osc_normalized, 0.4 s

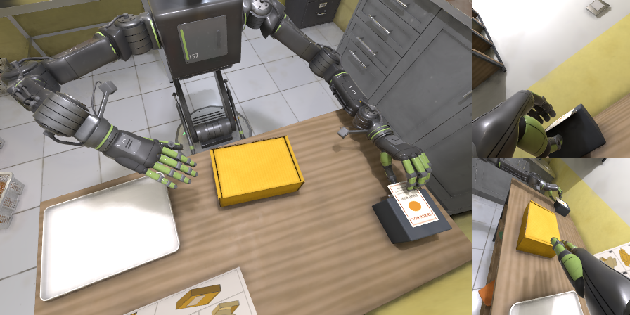R 502 -246 947, 3 4 -100, 55 83 5, 30, tips 56 104 75, 27 143 97, 4 153 102, -18 145 98, -40 124 85. L 759 358 897, 86 -8 -51, -50 5 -86, 33, tips 15 -23 124, 21 -71 125, 4 -71 125, -12 -71 122, -28 -74 109. Base. Camera 791 -144 1447, -43 17 -89, 35 94 1

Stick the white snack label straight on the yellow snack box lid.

[0.000, 0.000, 0.000, 0.000, 0.000, 0.000, 0.38, 0.000, 0.000, 0.000, 0.000, 0.000, 0.000, 0.000, 0.000, 0.000, 0.000, 0.000, 0.000, 0.000, 0.000, 0.000, 0.000, 0.000, 0.000, 0.000, 0.000, 0.000, 0.54, 0.000, -0.037, 0.002, 0.000, 0.026, 0.000, 0.000, 0.032, 0.000, 0.000, 0.031, 0.000, 0.000, 0.031, 0.000, 0.000, 0.000, 0.000]
